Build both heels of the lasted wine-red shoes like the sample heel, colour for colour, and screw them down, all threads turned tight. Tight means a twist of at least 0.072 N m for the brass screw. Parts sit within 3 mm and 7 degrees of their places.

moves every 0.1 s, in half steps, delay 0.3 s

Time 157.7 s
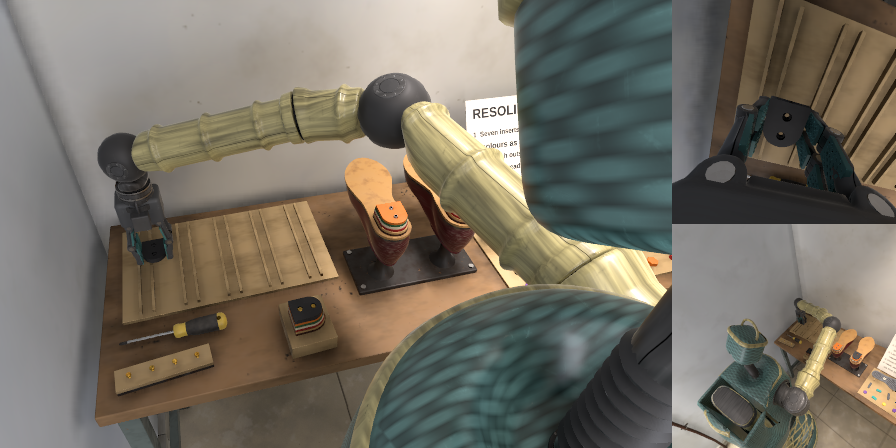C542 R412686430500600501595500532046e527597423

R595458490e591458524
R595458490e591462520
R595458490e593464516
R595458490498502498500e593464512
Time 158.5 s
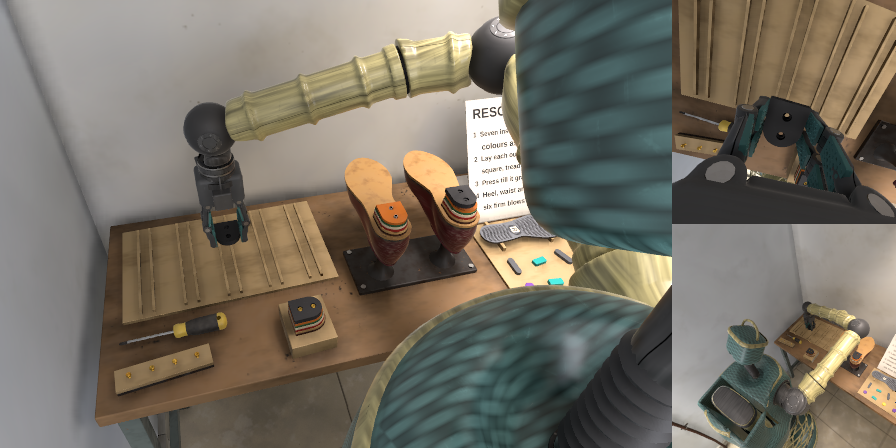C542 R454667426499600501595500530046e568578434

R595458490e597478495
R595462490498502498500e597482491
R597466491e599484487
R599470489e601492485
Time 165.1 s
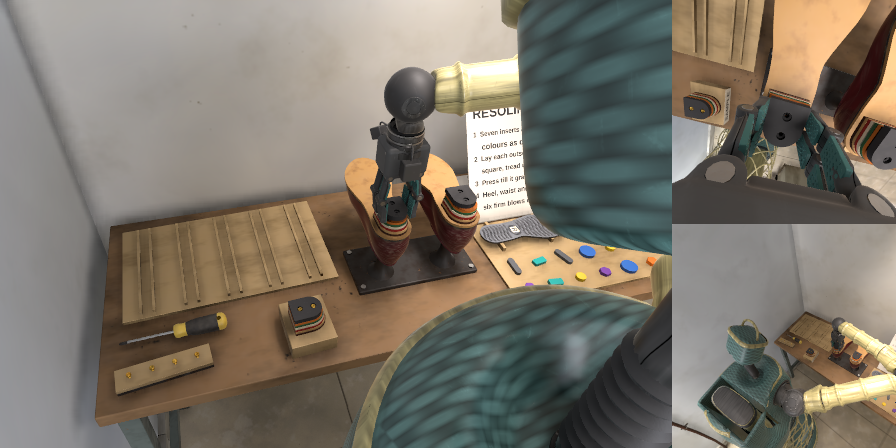C542 R533652430499600500596501528046e652575420

R498494500
R496496500
R496500500
R498502500
R500506500
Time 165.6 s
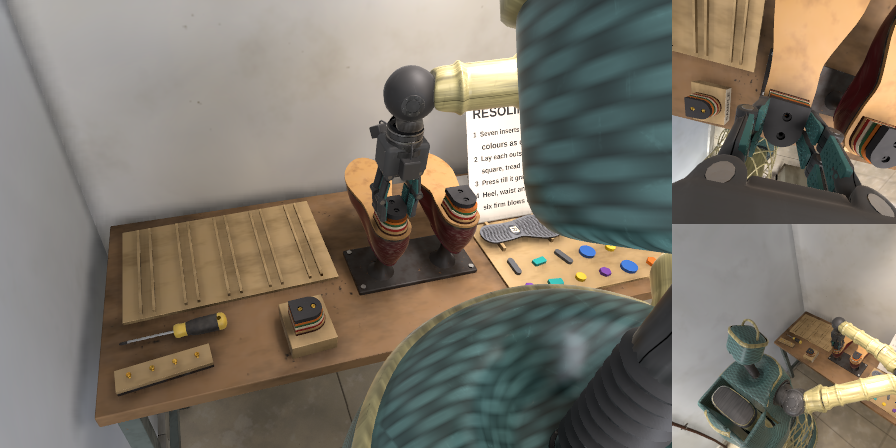C542 R532651430500600500596500528046e652575420

R500508498
hold
hold
R498500500
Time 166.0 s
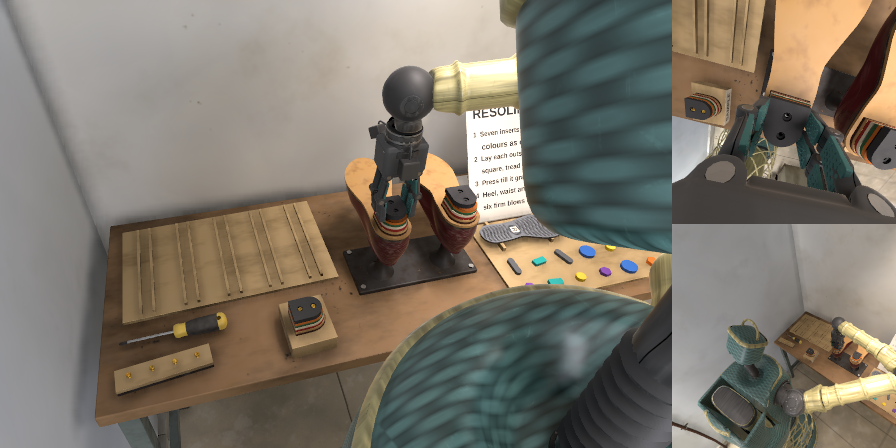C542 R532652431500600500596500528046e651575420

R500494500
hold
R502496498
hold
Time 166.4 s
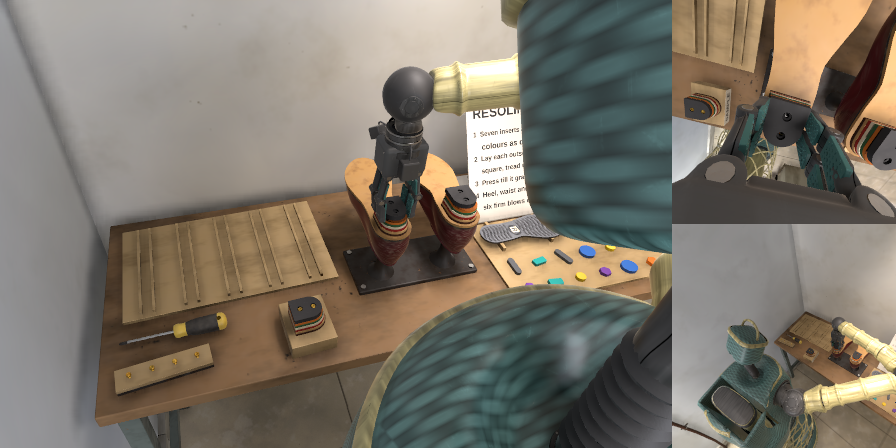C542 R532652431500600500596500528046e651575420

R500502500
R500506500
R500508500
hold
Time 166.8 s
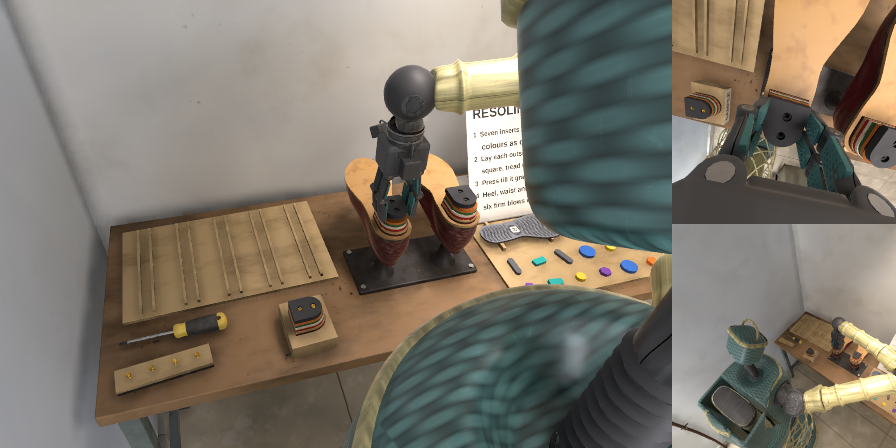C542 R532651431500600500596500528046e652575420

hold
R498500500
R498494500
R498494498
R496496496
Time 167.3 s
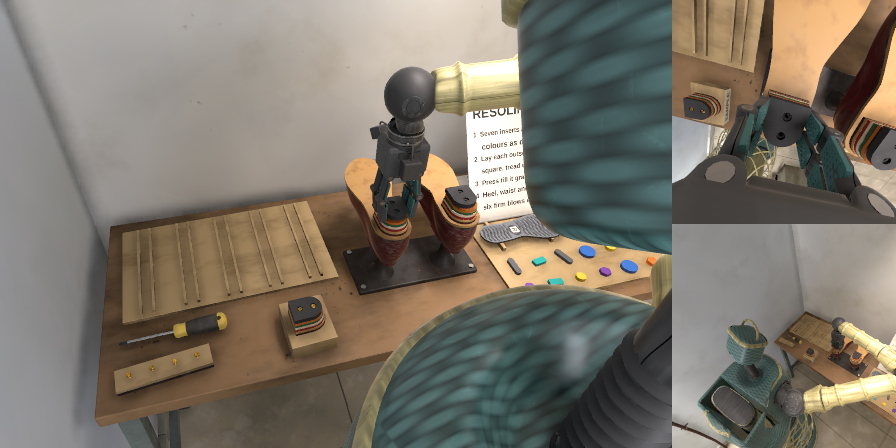C542 R533652431499600500596501528046e652575420

hold
R498502498
R500506500
R500508500
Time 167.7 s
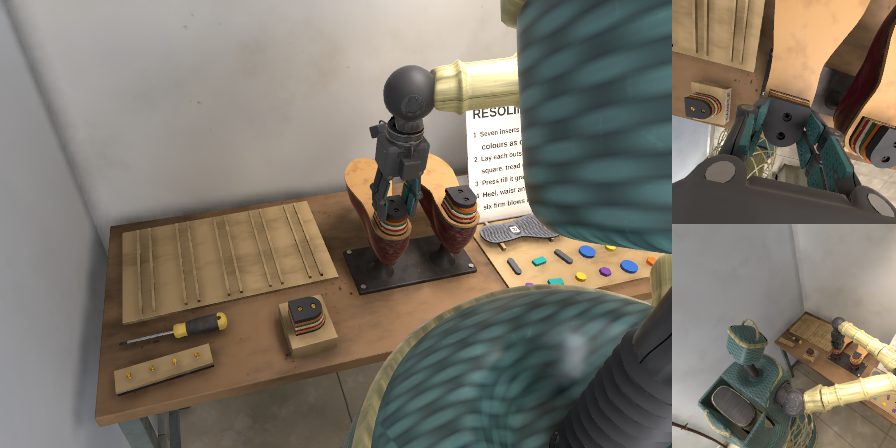C542 R532651430500600500596500528046e651575420

hold
hold
R498500500
R500494500
